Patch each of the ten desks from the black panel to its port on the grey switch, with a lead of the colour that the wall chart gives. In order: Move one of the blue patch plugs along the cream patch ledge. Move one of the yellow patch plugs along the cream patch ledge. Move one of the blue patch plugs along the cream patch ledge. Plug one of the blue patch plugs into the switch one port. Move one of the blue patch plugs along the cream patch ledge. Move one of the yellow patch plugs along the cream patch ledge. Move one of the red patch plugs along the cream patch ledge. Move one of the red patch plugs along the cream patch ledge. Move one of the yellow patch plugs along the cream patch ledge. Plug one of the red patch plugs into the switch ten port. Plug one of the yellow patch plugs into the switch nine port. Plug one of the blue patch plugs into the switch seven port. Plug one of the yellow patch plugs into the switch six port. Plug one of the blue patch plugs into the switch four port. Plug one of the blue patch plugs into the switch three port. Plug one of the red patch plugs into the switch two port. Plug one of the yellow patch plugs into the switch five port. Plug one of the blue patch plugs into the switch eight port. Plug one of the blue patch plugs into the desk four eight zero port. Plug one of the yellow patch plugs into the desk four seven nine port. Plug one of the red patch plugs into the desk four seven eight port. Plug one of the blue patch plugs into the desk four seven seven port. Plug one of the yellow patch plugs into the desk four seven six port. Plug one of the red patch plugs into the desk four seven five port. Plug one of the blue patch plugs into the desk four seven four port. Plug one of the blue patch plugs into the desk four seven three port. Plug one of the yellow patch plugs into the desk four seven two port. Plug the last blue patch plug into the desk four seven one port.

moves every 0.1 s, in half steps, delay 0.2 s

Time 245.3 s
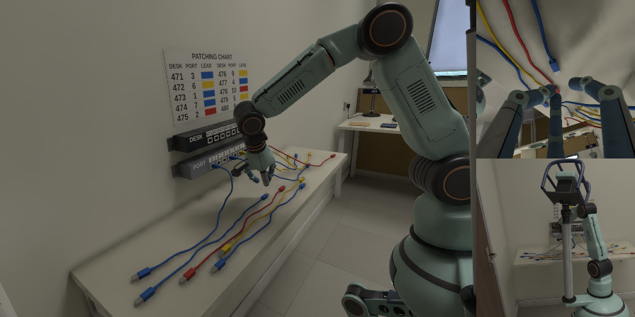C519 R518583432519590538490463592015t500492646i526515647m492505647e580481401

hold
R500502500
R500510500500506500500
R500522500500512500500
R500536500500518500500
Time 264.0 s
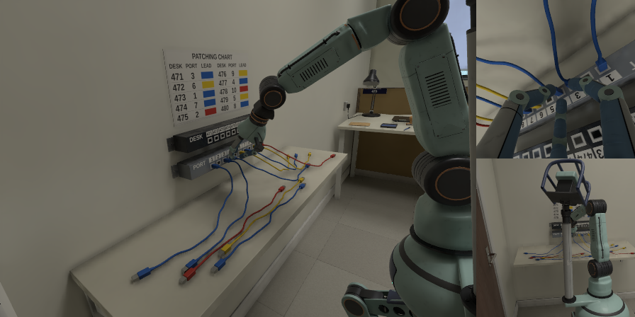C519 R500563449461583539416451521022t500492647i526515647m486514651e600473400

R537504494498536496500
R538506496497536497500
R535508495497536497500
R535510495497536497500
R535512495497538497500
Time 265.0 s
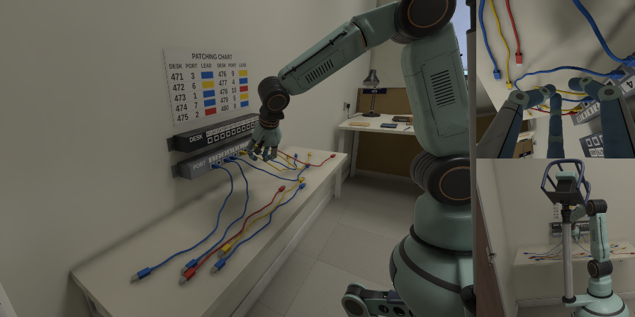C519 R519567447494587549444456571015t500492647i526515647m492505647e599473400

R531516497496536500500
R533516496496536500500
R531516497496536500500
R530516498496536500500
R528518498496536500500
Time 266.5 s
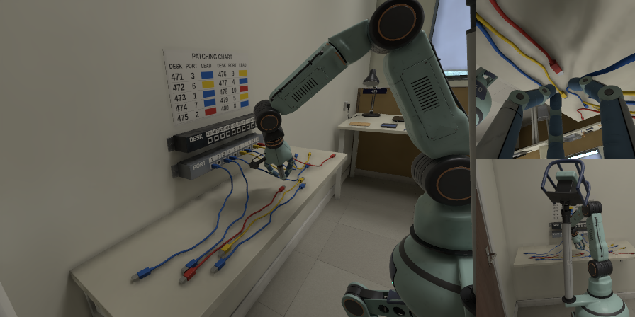C519 R535584445525590535506463593015t500492647i526515647m492505647e588478404

R500516500
R500528500498498501500
R500542500498496501500
R498542501498496501500
R496534502
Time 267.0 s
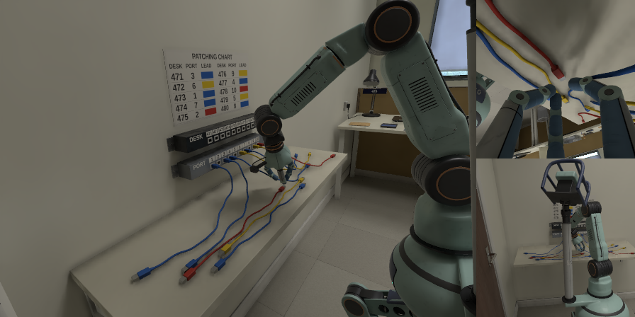C519 R535589445524591534505463593015t500492647i526515647m492505647e587479404

R495524502
R495518504
R497510503
R498504501
hold
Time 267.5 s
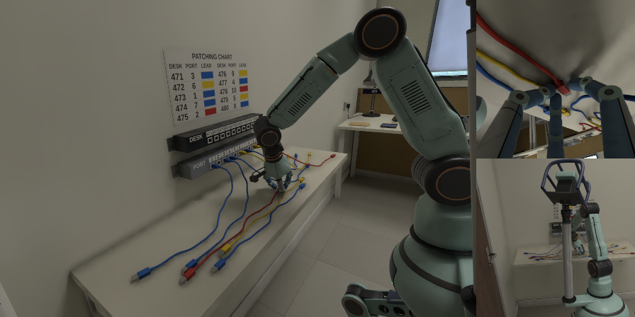C519 R534596446524591534504464593015t500492646i526515647m492505647e582482406

hold
Rt500498501
Ri491495500
Rt500497502i488493498
Ri483490493
Rt500497502i483490491
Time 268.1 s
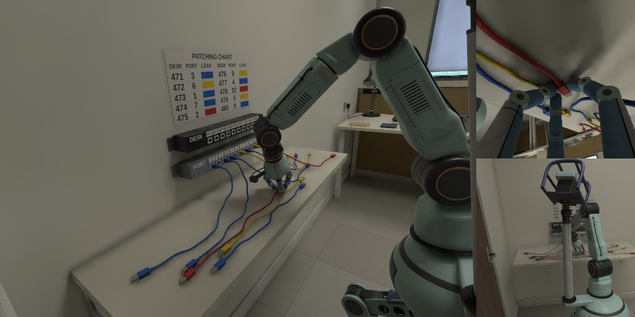C519 R534597446524591534504464593012t500493646i522513647m492505647e581482406

Ri484490491m502499499
Rt500497501i485489491m503500499
Rt500498500i486487490m505500498
Rm507501498
Rt500501499i486488491m508502498
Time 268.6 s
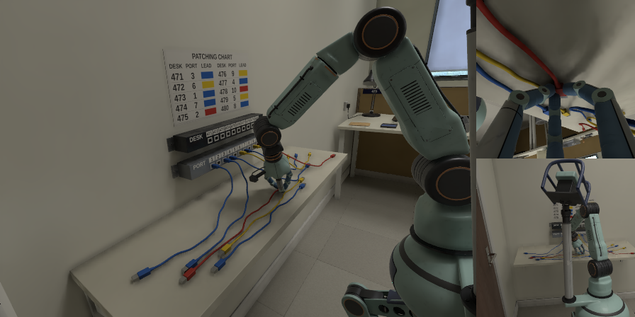C519 R534596446524591534504464593009t500490647i515511644m491503647e582482406

Rt500503499m509503497
hold
R500504500
hold
hold
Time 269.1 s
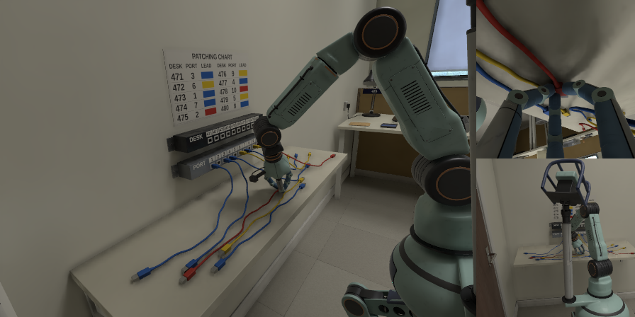C519 R534596446524591534504464593008t500490647i516510644m492503647e582482406

R500500500
R500492500
R500478500
R500464500m501501500
R502454499500494500500t500507497m501502500
R500448500499488498500t500509496m501504500
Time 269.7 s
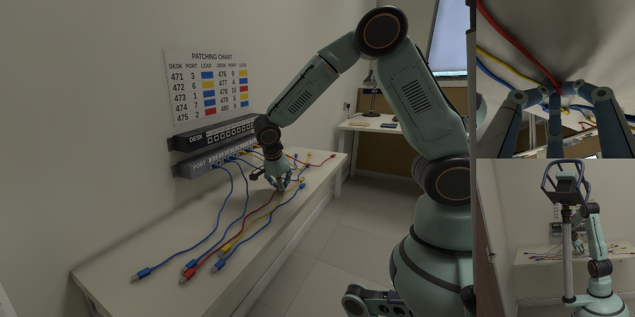C519 R534593446524591534504464593009t500489648i516509644m493503647e584480405

R503450501498478496500t500512494m503505499
R503456501498468495500t500514493m504506499
R501460502498464495500t500515493m505506499
R496464502499464494500
R491468500499464494500
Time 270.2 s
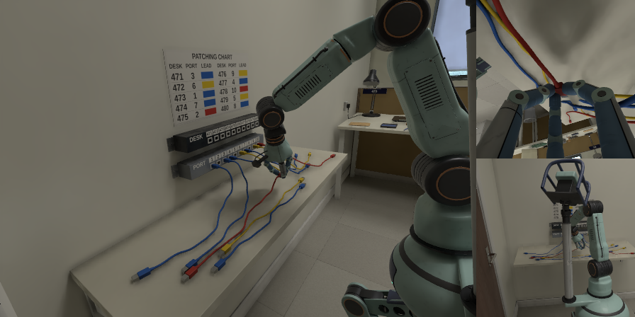C519 R534581446520591537488465593009t500491647i516510644m492504647e592476403

R484474498500466496500
R477478497500466496500
R472482495499464494500
R466484493500464496500
R464486494502464495500
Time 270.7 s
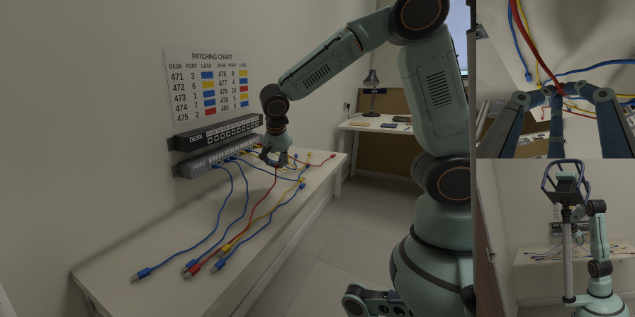C519 R530572446510590542453467582008t500494647i517512645m492506647e598474400

R464486494502464495500
R464486494502464495500
R464486494502462495500
R464486494503464497500
R464486492503464497500
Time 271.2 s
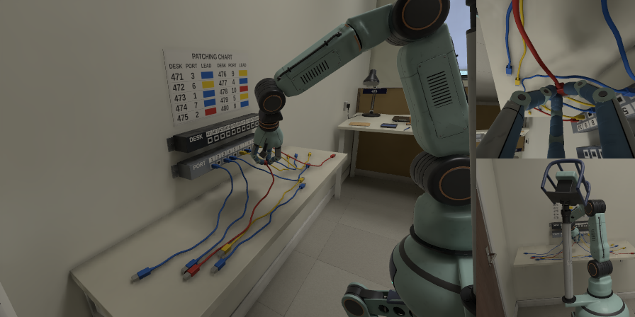C519 R521569444501589545428469563008t500494647i517512645m492506647e597474400

R464486492503464497500
R464486494503464497500
R464488494503464497500
R462488493503464497500
R463490495505464496500
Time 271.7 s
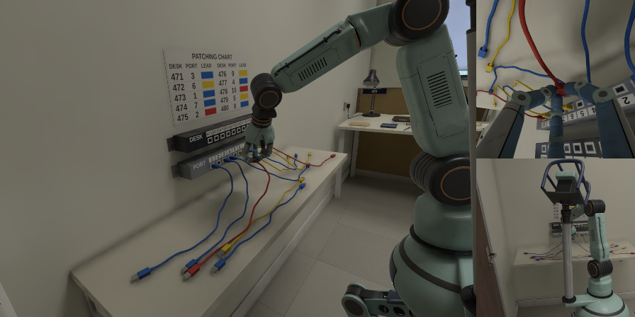C519 R511565443489588545410471534008t500494647i517512645m492506647e596474400

R462492493505464498500
R462494493504464498500
R461498496504466498500
R461504502504472498500
R463516510502482499500
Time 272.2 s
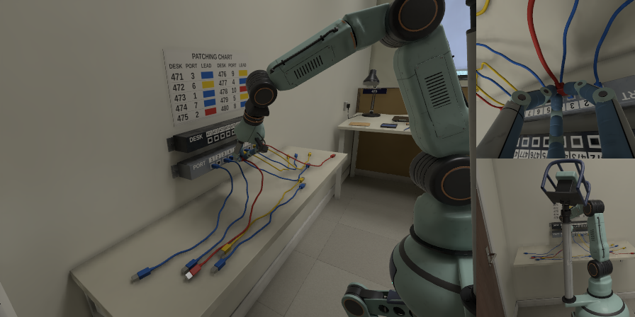C519 R500562441476587543403474500008t500494647i517512645m492506647e594475400

R466526518502492499500
R473524517
R482518513501498502500
R490510507
hold
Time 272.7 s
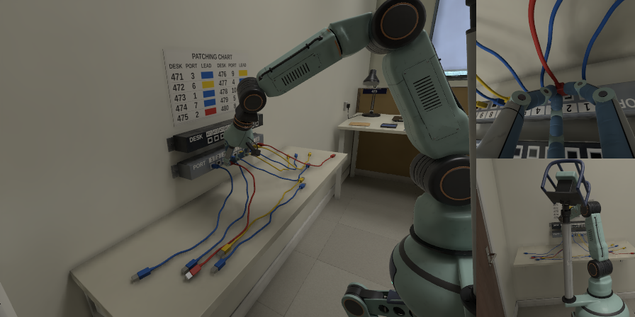C519 R490566443472587541404476485008t500494647i517512645m492506647e587478402

hold
hold
hold
R499500503499504503500
R500500504498506505500
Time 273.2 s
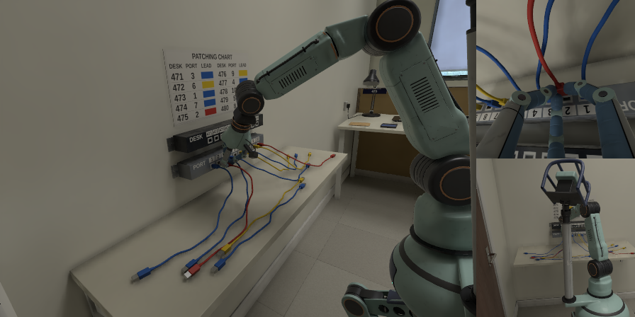C519 R489568444471586541404475485008t500494647i517512645m492506647e585479403

R498500505497506508500
R498500505497506508500
hold
R500500500501502502500
hold
